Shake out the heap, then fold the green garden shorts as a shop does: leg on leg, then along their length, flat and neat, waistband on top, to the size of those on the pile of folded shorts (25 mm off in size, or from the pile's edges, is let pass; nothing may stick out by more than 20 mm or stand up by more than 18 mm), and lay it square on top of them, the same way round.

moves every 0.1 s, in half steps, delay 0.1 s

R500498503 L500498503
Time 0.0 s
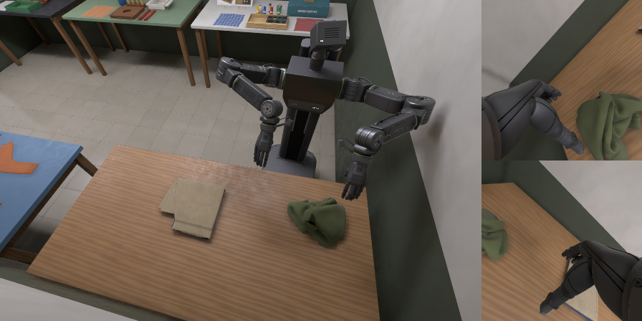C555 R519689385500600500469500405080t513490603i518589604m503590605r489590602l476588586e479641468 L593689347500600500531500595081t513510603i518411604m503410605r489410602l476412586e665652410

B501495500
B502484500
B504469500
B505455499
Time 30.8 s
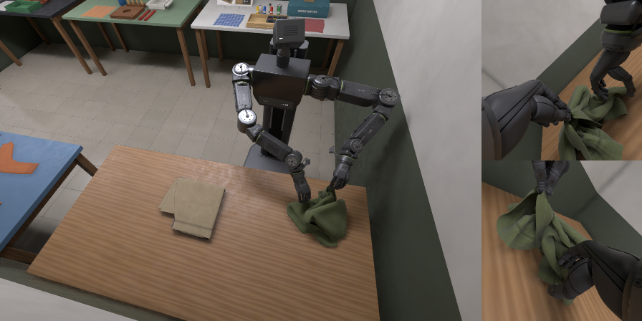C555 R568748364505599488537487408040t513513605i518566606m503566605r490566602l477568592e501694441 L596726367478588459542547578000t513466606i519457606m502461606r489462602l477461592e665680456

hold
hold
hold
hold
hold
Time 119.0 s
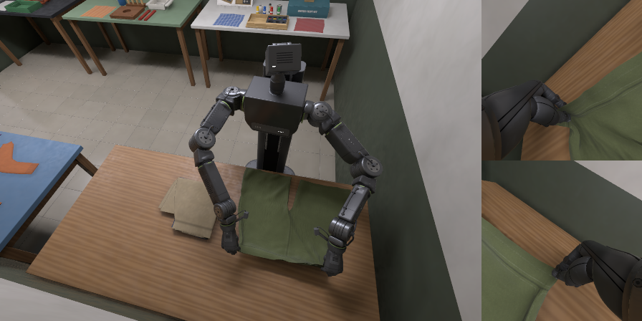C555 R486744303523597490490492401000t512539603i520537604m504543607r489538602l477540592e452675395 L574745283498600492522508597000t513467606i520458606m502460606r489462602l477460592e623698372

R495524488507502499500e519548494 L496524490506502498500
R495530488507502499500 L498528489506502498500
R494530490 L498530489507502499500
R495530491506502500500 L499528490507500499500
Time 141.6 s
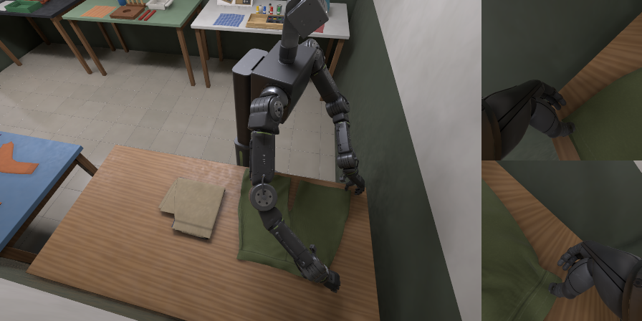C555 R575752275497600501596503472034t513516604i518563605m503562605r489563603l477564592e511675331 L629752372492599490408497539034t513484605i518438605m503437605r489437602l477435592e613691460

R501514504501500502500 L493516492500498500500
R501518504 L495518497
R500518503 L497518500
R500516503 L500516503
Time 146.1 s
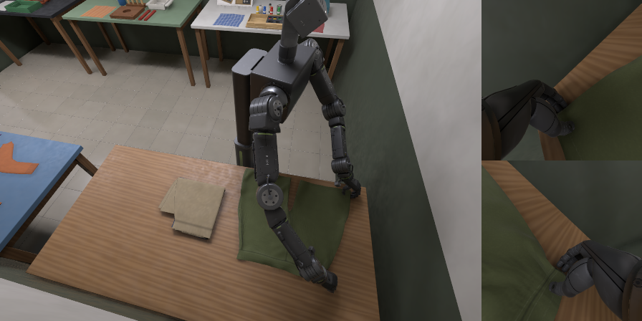C555 R575758276496600501596504472026t512518605i518557606m503557605r489556602l477558592e518679333 L627758370497599490408501538025t513482605i518444605m503445605r489444602l477441592e609693457

Rt500507500i500494500m500495500r500496500l500495500 Lt500495500i500506500m500505500r500505500l500505500
Rt500508500i500493500m500494500r500496500l500495500 Lt500494500i500505500m500505500r500505500l500505500
R501502502t500504499i500494500m500494500r500496500l500495500 Lt500494500i500506500m500505500r500505500l500506500
Ri500493500m500494500r500496500l500495500 Lt500493500i500506500m500505500r500505500l500506500
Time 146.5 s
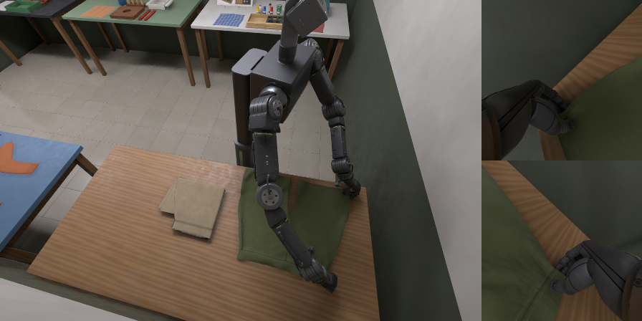C555 R575758276496600501596504472015t512521606i518549606m503550606r489551602l477552592e518678333 L627758370497599490408501538015t513478605i518450606m503451605r489450602l477447592e609693457

Ri500493499m500494500r500496500l500495500 L501502502t500493500i500506500m500505500r500506500l500506500
Ri500492498m500494499r500495500l500495500 Lt500497499i500507499m500506500r500506500l500506500
Ri500494498m500494499r500495500l500495500 Li500507498m500506499r500506500l501506500
Rm500494500r500495500l500495500 Li500506498m500507499r500506500l501506500
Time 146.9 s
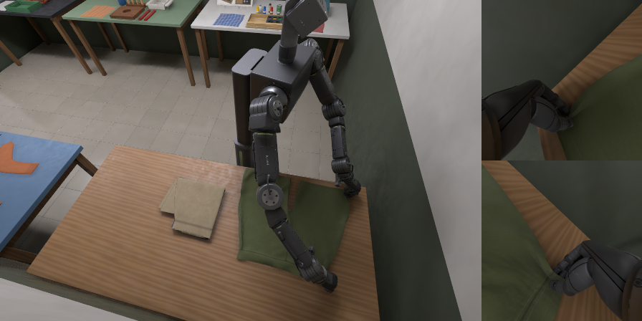C555 R575758276496600501596504472009t512521605i518541605m503543605r489545602l476545592e518679333 L627758370497599490408501538007t513476605i518458606m503456606r489457603l476455592e609693457

Rt501509498i499499499m500499499r500494500l501495500 Lt500491498i500502499m500502498
Rt502518496i499495498m501498498 L500504503t500483496i499504499m500503498
Rt503524492i499491496m501496497 Lt501477493i499507497m501504497
Rt502522493i499490496 Lt501478492i499509496
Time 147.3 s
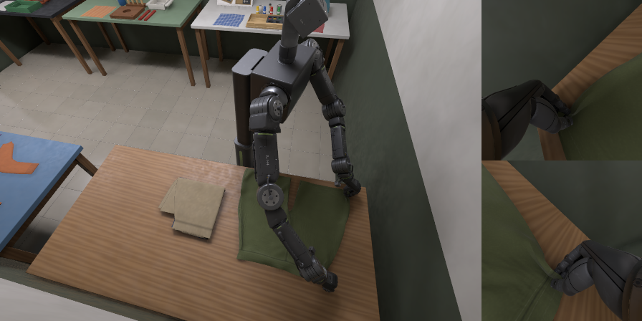C555 R575758276496600501596504472001t512526604i518540604m504540604r489539602l477540592e518679333 L627758370497599490408502538000t514472604i518460605m503458605r489462603l477460592e609693457

R500502503 Lt501479491i498511495m501505497
Rt502521492i496490495m500494497 Lt501479491m500506497
Ri496488494m500493497
Rt503521492 L501502502
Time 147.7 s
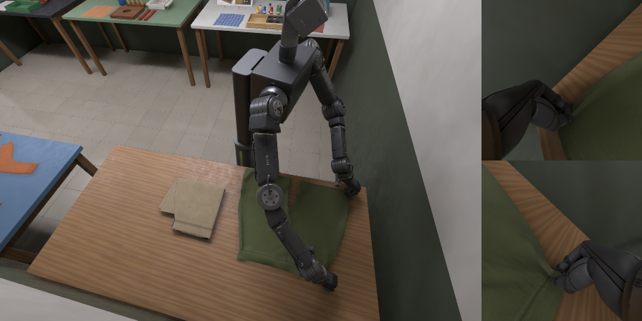C555 R575758276497600501596504472000t512528604i518540605m504540605r489539602l477540592e518679333 L627758370497599489408502538000t514469604i522461605m504458605r489462603l477460592e609693457

Lm501507497
R500502503t503521492m502493497 L501504502
hold
hold
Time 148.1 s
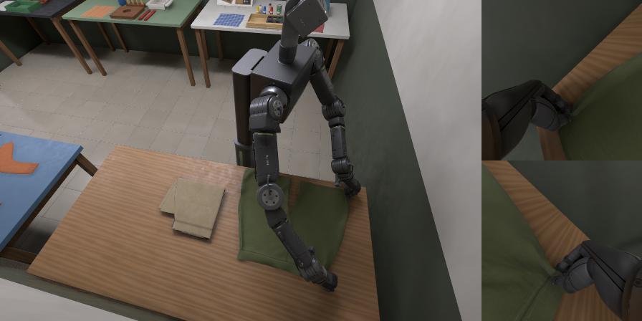C555 R575758276497600501596504472000t512528604i519540605m503539605r489539602l477540592e518679333 L627758370497599490408502538000t514469604i522461605m504459605r489462603l477460592e609693457

hold
L501502502
hold
hold
L500504503
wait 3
R498500504 L500500503
R498496504499500498500 L500496503499500498500
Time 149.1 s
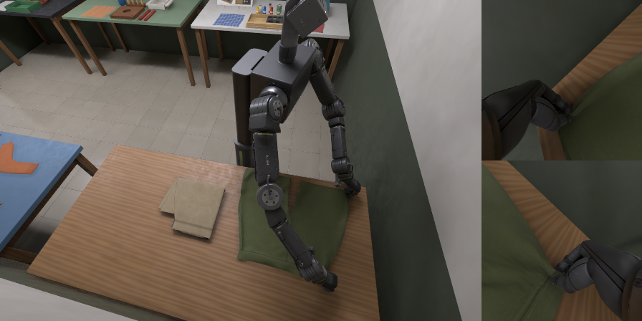C555 R575758276497600501596504472000t512529604i519540605m504539606r489539602l477540592e518679333 L627758370497599490408502538000t514469604i522461605m504459605r489462603l477460592e609693457

R498488504499500496500 L498486504496500495500
R495480504498500494500 L497476505495500494500
R494474505498500491500 L494468508492500494500
R491470505498500491500 L490466506491502492500t501483494i495508496m499506497
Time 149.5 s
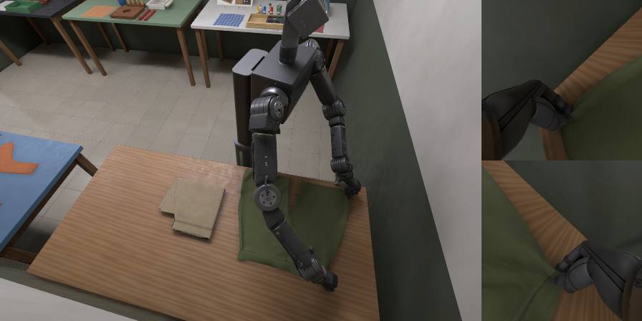C555 R575756276499600500596501472000t512529604i519540605m504540606r489539602l477540592e513678333 L627756370500599487408505538000t513469604i522461605m505459605r489462603l477460592e610694459

R491470505498500491500 L488466508489504491500t500489497i495506498m499504499
R491470505498500491500 L485466508489504491500t500491498i495505498
R491472505 L484468509491504492500i496507497
R491476508498500494500 L484470509492504494500t501490497m501505498
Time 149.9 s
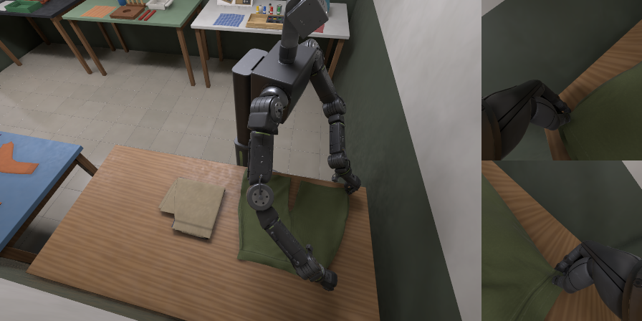C555 R574752276504600499596496472000t512529604i519540605m504540606r489539602l477540592e507676332 L625750371505598481409512540000t512468604i518458605m503459606r489462603l477460592e611695464

R492480507 L485478508493504495500
R492486507499500496500 L491484508
hold
L497496503499500498500
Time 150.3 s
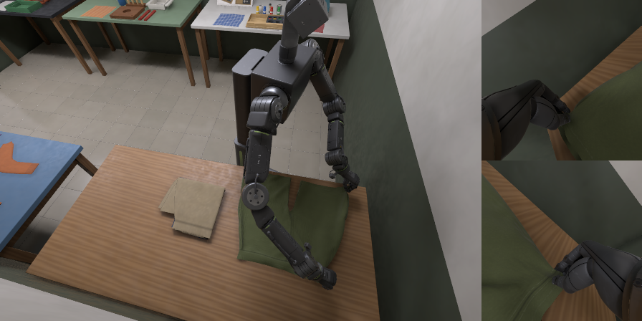C555 R573749277506600498596493472000t512529604i519540605m504540606r489539602l477540592e504674332 L623747372507597478410515541000t512468604i518458605m503459606r489462603l477460592e612695466

L498498501
hold
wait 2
R500496503 L498494504497500500500
R500494503499500498500 L498488504496502498500
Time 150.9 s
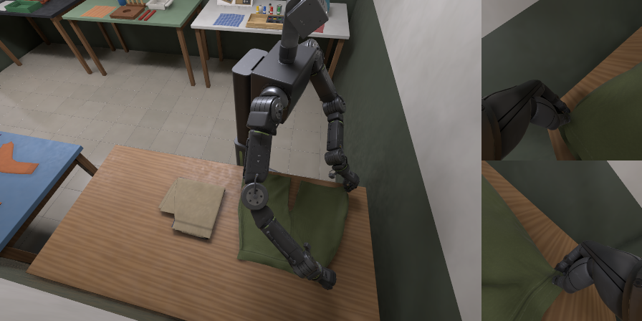C555 R573749276506600498596493472000t512529604i519540605m504540606r489539602l477540592e504674332 L623747372507597478410516541000t512468604i518458605m503459606r489462603l477460592e612695466

R498490504 L494476505493504495500e511496509
R497486503499498496500 L492466507491506492500e515494514
R495484504498498494500 L488456508485506489500e514496519
R495482504499498493500 L484450509482506489500e513498524
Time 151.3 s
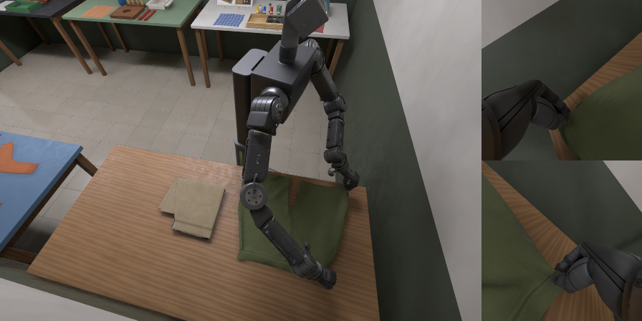C555 R573748276508600498596491472000t512529604i519540605m504540606r489539602l477540592e502674332 L622742372510596473412521542000t512468604i518458605m503459606r489462603l477460592e614695468

R495482504499498493500 L479448510482508489500
R497482503499498493500 L478446511482508489500t502489496i499509496
R497484503498498494500 L478448511481510487500t502490497
R498484504496498493500 L475450511481510487500t502488496i499510496
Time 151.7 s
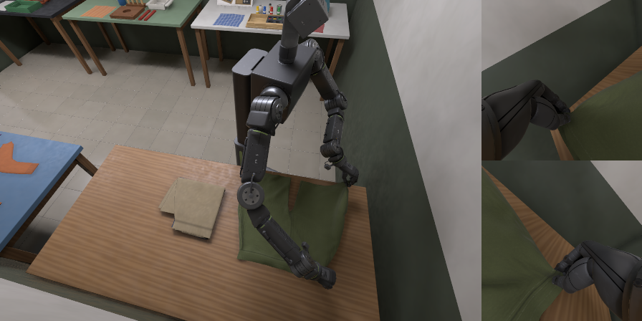C555 R573745277512599497596487474000t512529604i519540605m504540606r489539602l477540592e500673332 L619733373515591462416532543000t512468604i518458605m503459606r489462603l477460592e616695473

R495484504496498493500 L472452514479512489500t502489496
R495484504 L469454514479514489500t502490497i499509497
R495484504499498493500 L467456513479514489500e508498525
R498486504499498493500 L464458513479514489500e507498520
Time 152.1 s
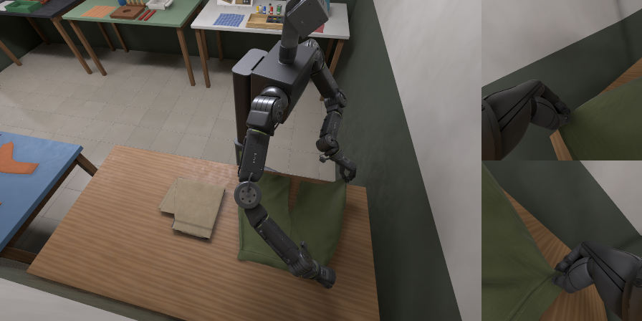C555 R572743277516599495595483475000t512529604i519540605m504540606r489539602l477540592e498672332 L614725375518585451422543545000t512469605i517459605m503459606r489462603l477460592e617695478

R498488504 L465462515481512490500
R497490503499500496500 L467466513484512490500
R497492503499500496500 L475474511488508492500
L481484509492506497500
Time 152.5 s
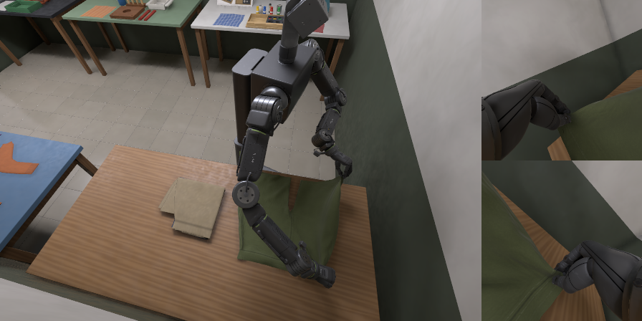C555 R572741277519598495595480475000t512529604i519540605m504540606r489539602l477540592e496672333 L609719376519579441427551546000t512469605i517459605m503460606r489462603l477460592e617695481

R498496504 L490490506
L495496504497502500500
R500496503
hold
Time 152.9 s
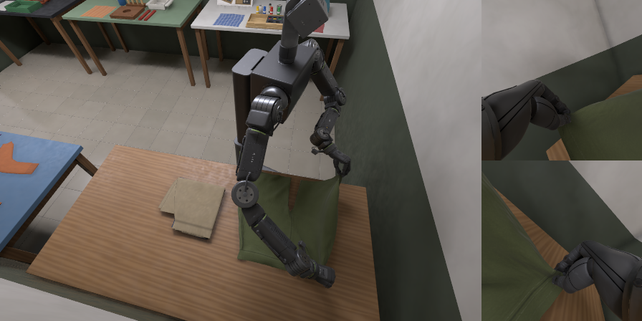C555 R572741277520598495595480475000t512529604i519540605m504540606r489539602l477540592e496672333 L607718376518577439428553546000t512469605i517459605m503460606r489462603l477460592e617696482

hold
hold
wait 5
B499500500
B491498500
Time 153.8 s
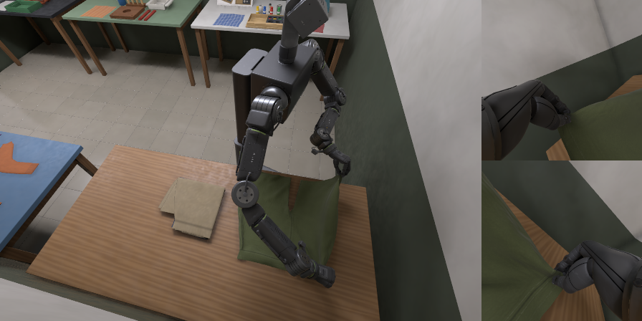C555 R572741277520598495595480475000t512529604i519540605m504540606r489539602l477540592e496672333 L608718376518577439428553546000t512469605i517459605m503460606r489462603l477460592e617696482

B477494500
B462490500
B451487500
B444486500
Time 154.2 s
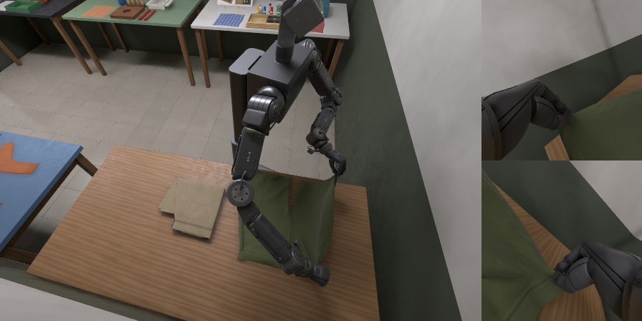C555 R562741280520598495595480476000t512529604i519540605m504540606r489539602l477540592e481672337 L597718379518578439428552546000t512469605i517459605m503460606r489462603l477460592e603696486

B443486500
B446486500
B454488500
B466491500
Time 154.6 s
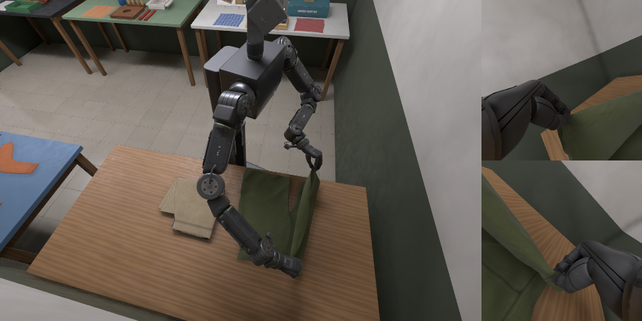C555 R537741286520598495595479476000t512529604i519540605m504540606r489539602l477540592e460673343 L573717386519577439428553546000t512469605i517459605m503460606r489462603l477460592e581695492

B482496499
hold
hold
hold
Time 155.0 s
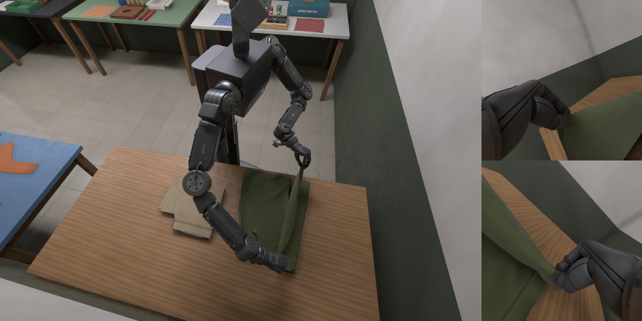C555 R530741288521598495595479475000t512529604i519540605m504540606r489539602l477540592e455672344 L565717388519577439429553546000t512469605i517459605m503460606r489462603l477460592e576695493

L498498501
hold
hold
hold
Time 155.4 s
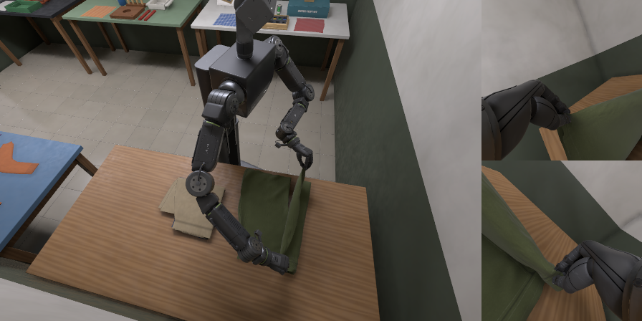C555 R531741288520598495595479475000t512529604i519540605m504540606r489539602l477540592e455672344 L567717387518577439428553546000t512469605i517459605m503460606r489462603l477460592e576696493

hold
hold
hold
hold
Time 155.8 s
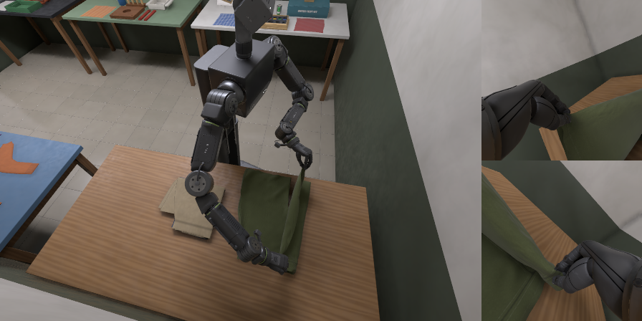C555 R531741288520598495595480475000t512529604i519540605m504540606r489539602l477540592e455672344 L567718387518577439428553546000t512469605i517459605m503460606r489462603l477460592e576696493

hold
hold
hold
R500492503 L500494503499500498500
R500486503499500498500 L500486503497502497500
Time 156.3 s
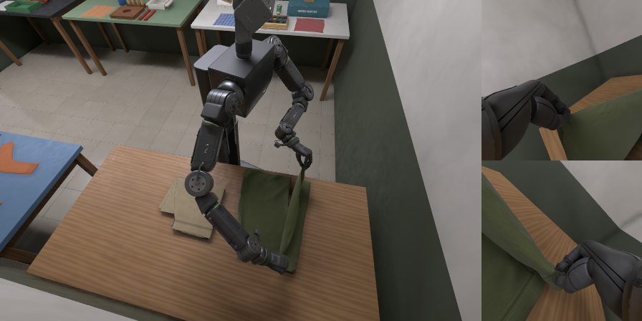C555 R531741288520598495595480475000t512529604i519540605m504540606r489539602l477540592e455672344 L567718387518577439428553546000t512469605i517459605m503460606r489462603l477460592e576696493

R497476503 L495470504493504495500
R497466503499500496500 L494458505491508492500
R497456503498500494500 L490446506486510491500
R498450501498500491500 L485440508485510489500e517486507
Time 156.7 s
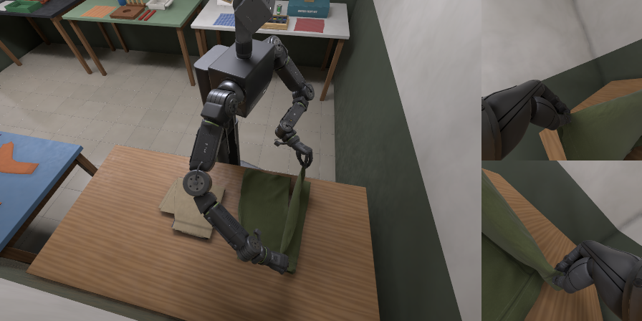C555 R531737288521598495594478475000t512529604i519540605m504540606r489539602l477540592e452669343 L566713387519575436431557546000t512469605i517459605m503460606r489462603l477460592e578695494

R498446501498500491500 L481438509484512488500
R498448501498500491500 L477438510484512488500
R497450503499500493500 L475440511485512489500
R497454503499500493500 L472442514486510491500
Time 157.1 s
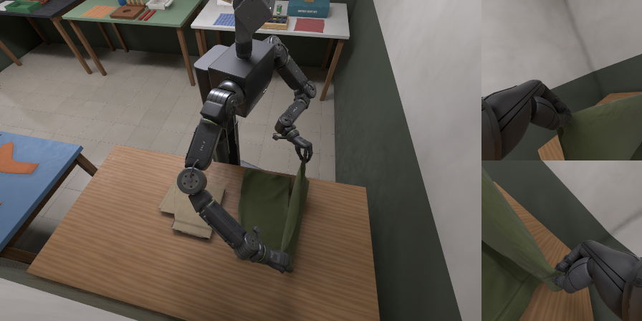C555 R531730287525597493593474476000t512529604i519540605m504540606r489539602l477540592e449666343 L564703388519568429438564545000t512469605i517459605m503460606r489462603l477460592e579693495

R497456503498500494500 L471448512488510492500e508492501
R497464503498500494500 L469454514489508494500
R497472503 L475466511493508495500
R498480504 L481476509495506497500
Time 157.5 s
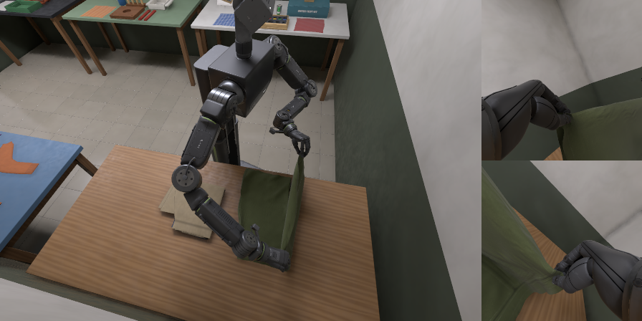C555 R531722287529595492592470476000t512529604i519540605m504540606r489539602l477540592e446661342 L558694389518561423444571543000t512470605i517459605m503460606r489462603l477460592e581692495

L490486506
hold
hold
hold
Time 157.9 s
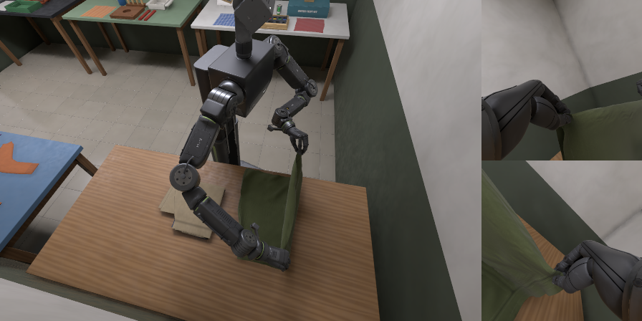C555 R531721288530595492592469476000t512529604i519540605m504540606r489539602l477540592e445660342 L556691390517560422446572543000t512470605i517459605m503460606r489462603l477460592e581692496

hold
hold
R497498503
hold
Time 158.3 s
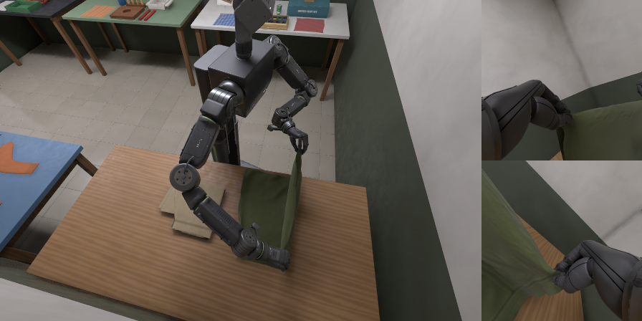C555 R531721288530595492592469476000t512529604i519540605m504540606r489539602l477540592e445660342 L556691390517560422446572543000t512470605i517459605m503460606r489462603l477460592e581692496

hold
hold
hold
hold
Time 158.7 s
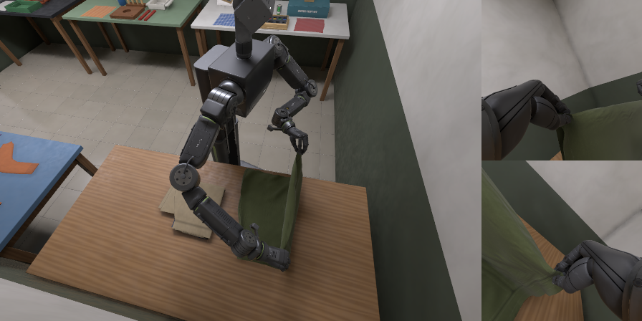C555 R531721288530595492592469476000t512529604i519540605m504540606r489539602l477540592e445660342 L556691390517560422446572543000t512470605i517459605m503460606r489462603l477460592e581692496

hold
hold
hold
hold
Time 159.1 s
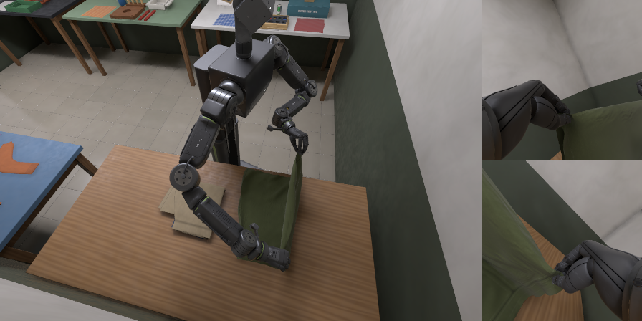C555 R531721288530595492592469476000t512529604i519540605m504540606r489539602l477540592e445660342 L556691390517560422446572543000t512470605i517459605m503460606r489462603l477460592e581692496

hold
hold
hold
R497500503 L497502505
